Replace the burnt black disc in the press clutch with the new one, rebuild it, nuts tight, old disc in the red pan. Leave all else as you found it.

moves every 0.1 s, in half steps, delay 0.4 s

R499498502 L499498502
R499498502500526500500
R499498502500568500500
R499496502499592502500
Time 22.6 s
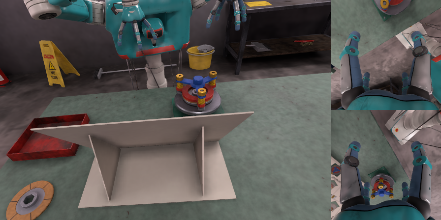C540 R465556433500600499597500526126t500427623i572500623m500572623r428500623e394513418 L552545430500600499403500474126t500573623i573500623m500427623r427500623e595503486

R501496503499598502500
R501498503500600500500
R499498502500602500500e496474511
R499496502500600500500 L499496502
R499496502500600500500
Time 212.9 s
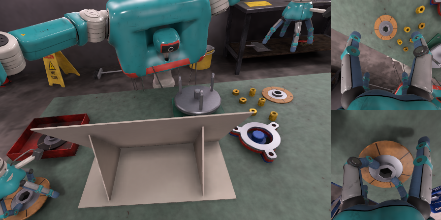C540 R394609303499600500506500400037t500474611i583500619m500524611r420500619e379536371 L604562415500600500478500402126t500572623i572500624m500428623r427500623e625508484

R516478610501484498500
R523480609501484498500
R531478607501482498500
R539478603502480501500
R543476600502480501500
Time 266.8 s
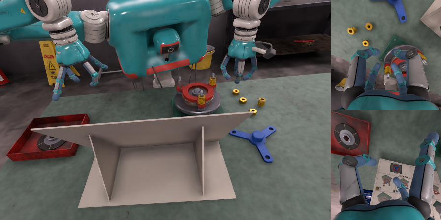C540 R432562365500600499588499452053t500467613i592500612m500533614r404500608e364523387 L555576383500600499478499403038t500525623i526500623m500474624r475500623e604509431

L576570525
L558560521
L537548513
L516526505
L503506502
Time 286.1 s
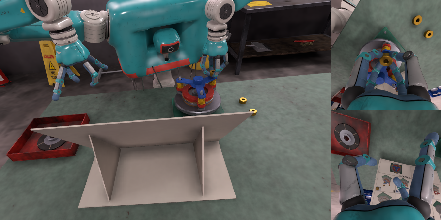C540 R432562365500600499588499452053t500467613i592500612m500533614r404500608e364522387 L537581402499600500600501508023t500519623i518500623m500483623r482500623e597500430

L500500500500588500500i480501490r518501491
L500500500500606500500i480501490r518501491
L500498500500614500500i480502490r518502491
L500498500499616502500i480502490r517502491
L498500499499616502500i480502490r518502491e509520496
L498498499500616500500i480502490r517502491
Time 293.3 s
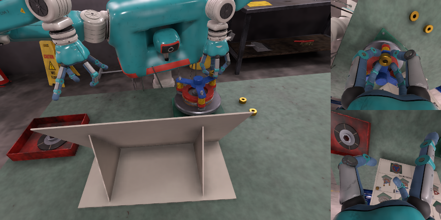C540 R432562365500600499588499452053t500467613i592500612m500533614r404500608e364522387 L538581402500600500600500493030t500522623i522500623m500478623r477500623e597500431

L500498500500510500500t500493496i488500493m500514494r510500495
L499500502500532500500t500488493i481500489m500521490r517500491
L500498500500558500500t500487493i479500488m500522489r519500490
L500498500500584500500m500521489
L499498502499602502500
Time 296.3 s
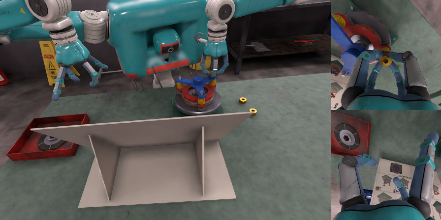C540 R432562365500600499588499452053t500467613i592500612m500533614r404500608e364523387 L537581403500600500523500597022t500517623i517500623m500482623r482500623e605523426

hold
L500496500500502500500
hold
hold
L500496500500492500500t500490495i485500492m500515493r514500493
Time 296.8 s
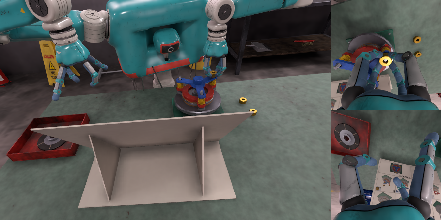C540 R432562365500600499588499452053t500467613i592500612m500533614r404500608e364522387 L538582402500600500582500557022t500517623i517500623m500482623r482500623e605525426

L500496500500482500500t500497499i495500498m500505498r505500498
L500496500500468500500t500501500i501500500m500499500r499500500
L500496500498450499500t500502500i502500500m500498500r498500500
L500498500498422499500t500503500i503500500m500497500r497500500e501488503
L499498502500398500500t500504500i503500500m500496500r496500500
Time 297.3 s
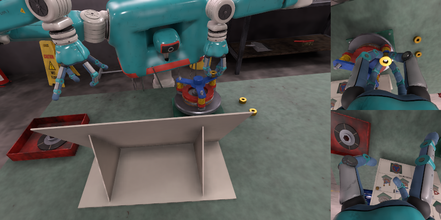C540 R432562365500600499588499452053t500467613i592500612m500533614r404500608e364522387 L538582402500600501580500560022t500517623i517500623m500481623r482500623e605525426

L499498502500388500500t500506500i505500499m500496500r495500500
L499496502500386500500e496482502
L499496502501386498500t500503500i503500500
L499498502501386498500
L499498502500386500500
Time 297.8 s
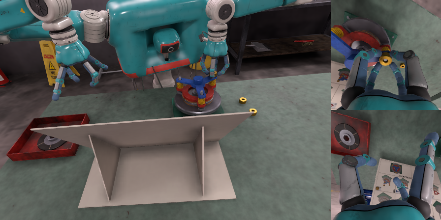C540 R432562365500600499588499452053t500467613i592500612m500533614r404500608e364522387 L538581402500600500524500597031t500521623i522500624m500477623r478500623e605523426

L502498501498386499500e500484504
L501498503498386499500
L499498502500388500500
L499498502500388500500e493480503
L500496500500386500500
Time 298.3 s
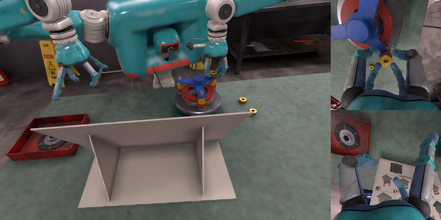C540 R432562365500600499588499452053t500467613i592500612m500533614r404500608e364522387 L537581402500600500426500567037t500525623i526500623m500475623r475500623e604519427

L499496502500386500500
L501498503499386497500
L501498503499386497500
L499498502500388500500e495480504
L499498502500386500500
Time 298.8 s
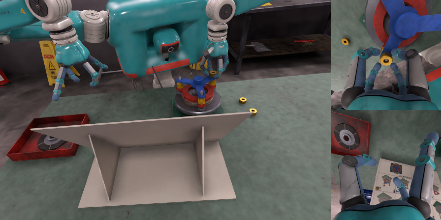C540 R432562365500600499588500452053t500467613i592500612m500533614r404500608e364522387 L537581402499600500406499467037t500525623i526500623m500475623r475500623e603514428

L500496500498386499500
L500498500498386499500
L499498502500386500500e491478504
L499496502500386500500
L499496502501388498500
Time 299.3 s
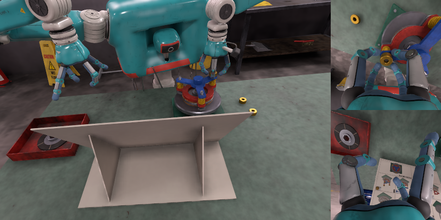C540 R432562365500600499588499452053t500467613i592500612m500533614r404500608e364522387 L537581402500600500484500401037t500525623i526500623m500475623r475500623e602510429

L501498503501388498500
L500498500498390499500
L499498502498406499500e488478504
L501498503500430500500
L499496502500462500500
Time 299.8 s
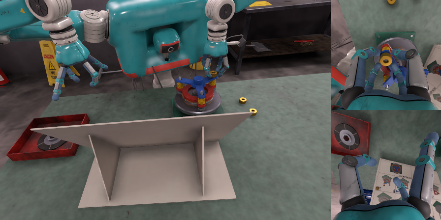C540 R432562365500600499588499452053t500467613i592500612m500533614r404500608e364522387 L537581402500600500579500438037t500525623i526500623m500475623r475500623e599504429

L500496500500488500500
L500498500500498500500
hold
L499498502500502500500t500496500i495500500m500505500r503500500
L499498502500508500500t500495500i494500500m500506500r504500500
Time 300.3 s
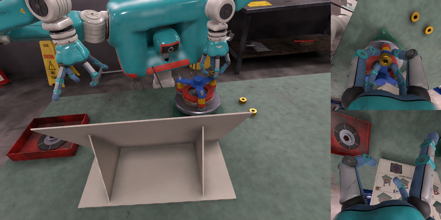C540 R432562365500600499588500452053t500467613i592500612m500533614r404500608e364523387 L537581402500600500600500498037t500525623i526500623m500475623r475500623e597500430

L499498502500512500500t500495500
L499498502500512500500t500495500i494500500m500506500r504500501
L501498503500508500500t500495500i494500500m500501499r504500500
L502498501500506500500t500495500i499500499r505500500
L502498501500504500500t500500499
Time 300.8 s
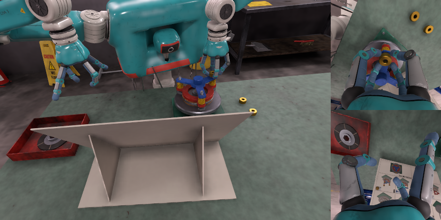C540 R432562365500600499588499452053t500467613i592500612m500533614r404500608e364523387 L537581402500600500600500495030t500522623i522500624m500479624r478500623e597500430

L499498502500504500500t500495498i490500496m500512496r508500497
L499498502500510500500t500491495i482500492m500519492r514500493
L499496502500532500500i483500493
L499496502500558500500
L499496502500584500500t500491496r514500493
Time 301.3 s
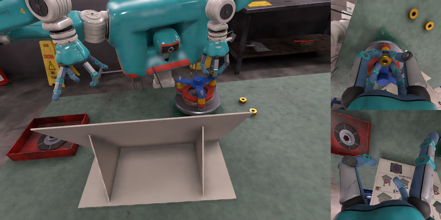C540 R432562365500600499588499452053t500467613i592500612m500533614r404500608e364523387 L538581402500600500599500488026t500518623i520500623m500478624r481500624e598501430

L499496502500602500500e511516497
L501496503500610500500m500516493
L501496503500612500500
L501496503502612501500m500517492r515499492e508516498
L501496503502612501500t500489494i483499491m500519491r517499491
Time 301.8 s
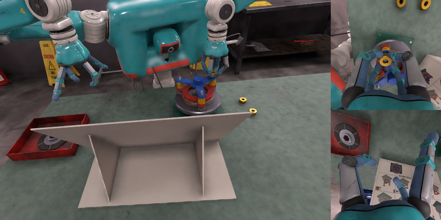C540 R432562365500600499588499452053t500467613i592500612m500533614r404500608e364523387 L537581402500600500580500441023t500517623i517500623m500481623r482500623e599503430

L501496503500610500500t500488494i481499490m500521490r519499490
L501496503499610502500t500487493i480499489m500521489r520499489
L501496503499612502500e507516500
L501496503500612500500
L501496503500612500500
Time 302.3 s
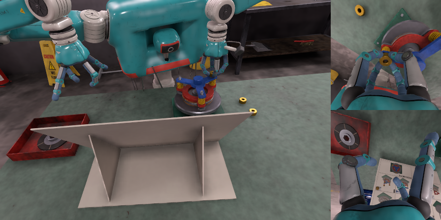C540 R432562365500600499588499452053t500467613i592500612m500533614r404500608e364522387 L537582402500600500488500401022t500517623i517500623m500481623r482500623e601508428

L502496504502612501500
L502496504500610500500e503510499
L502496501500610500500
L502496501500612500500
L502496501500612500500
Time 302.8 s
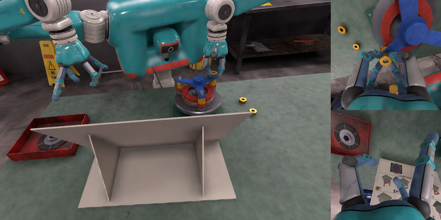C540 R432562365500600499588499452053t500467613i592500612m500533614r404500608e364522387 L537582402500600500408500461022t500517623i517500623m500482623r482500623e603514428

L502496501500612500500e501510498
L502496501500612500500
L502496501500612500500
L502496501502612501500
L502496501502612501500
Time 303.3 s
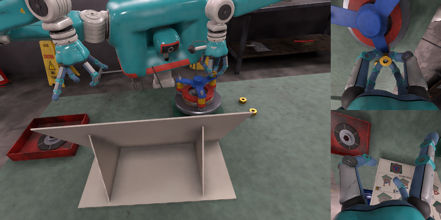C540 R432562365500600499588499452053t500467613i592500612m500533614r404500608e364522387 L537582402500600500420500560022t500517623i517500623m500482623r482500623e604518427

L500496500500612500500e499508497
L500496500500610500500t500489494i483500491m500518491r516500491
L500496500500608500500t500491495i486500493m500515493r514500493
L500496500499590502500
L500496500499568502500
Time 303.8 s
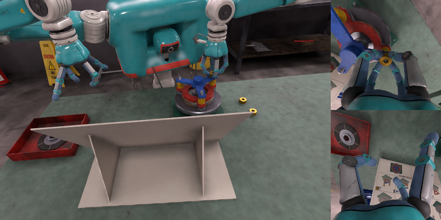C540 R432562365500600499588499452053t500467613i592500612m500533614r404500608e364522387 L537582402500600501513500599022t500517623i517500623m500482623r482500623e605523426

L499496502500538500500t500489495i483500492m500517492r515500492
Lt500491496i485500493m500515493r513500493
L499496502500502500500
hold
hold
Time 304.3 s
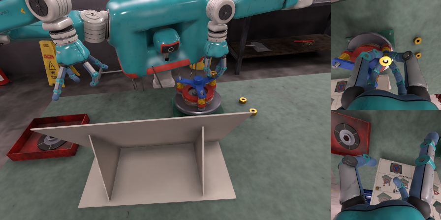C540 R432562365500600499588499452053t500467613i592500612m500533614r404500608e364522387 L538582402500600500581500558023t500517622i518500623m500481623r482500623e605526426

L499496502500492500500t500493497i489500495m500511495r511500495
L499496502500484500500t500498499i496500499m500504499r504500499e497490501
L500496500498468499500t500501500i501500500m500499500r499500500
L500496500499450497500t500502500i502500500m500498500r498500500
L500496500501422498500t500503500i503500500m500497500r497500500
L499498502500398500500t500504500i504500500m500496500r496500500
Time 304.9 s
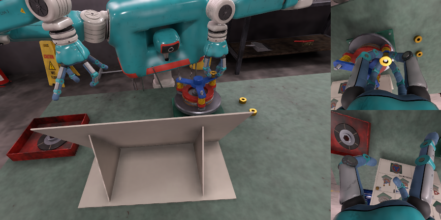C540 R432562365500600499588499452053t500467613i592500612m500533614r404500608e364522387 L538582402500600500581500558023t500517623i518500623m500481623r482500623e605526426

L499498502500388500500t500505500i505500499m500495499r496500500e498482503
L499496502500386500500m500497499r497500500
L500496500501386498500r498500500
L499498502501386498500i501500500
L501498503498388499500r499500500
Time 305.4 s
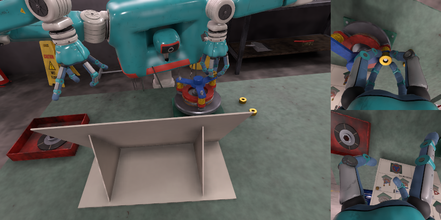C540 R432562365500600499588499452053t500467613i592500612m500533614r404500608e364523387 L538582402500600500535500594030t500521623i521500624m500478624r478500623e605523426

L501498503498386499500
L500498500498386499500e496482502
L500498500500386500500
L499496502500386500500
L499498502500386500500e496484502
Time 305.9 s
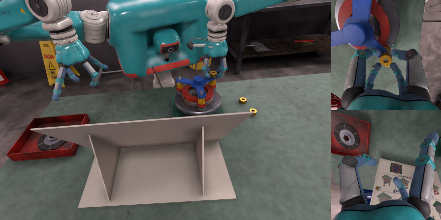C540 R432562365500600499588499452053t500467613i592500612m500533614r404500608e364523387 L537582402500600500434500575037t500525623i525500623m500475623r475500623e604519427

L499498502501386498500
L499496502501386498500
L501496503498388499500e497482505
L501498503498388499500
L499498502498386499500
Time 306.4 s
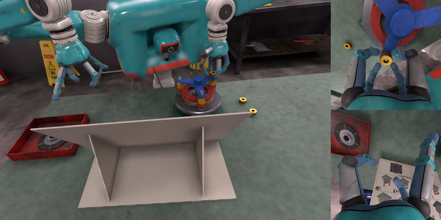C540 R432562365500600499588499452053t500467613i592500612m500533614r404500608e364522387 L537582402500600500403500478037t500525623i525500623m500475623r475500623e603515428

L500498500500386500500e489478503
L500498500500386500500
L499496502501386498500
L501498503501386498500
L500498500498388499500
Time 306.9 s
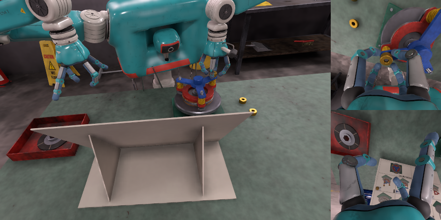C540 R432562365500600499588500452053t500467613i592500612m500533614r404500608e364522387 L537582402500600500473500404037t500525623i525500623m500475623r475500623e602510428

L499498502498386499500e488476504
L499496502500390500500
L499496502500408500500
L502498501500430500500
L501498503500460500500
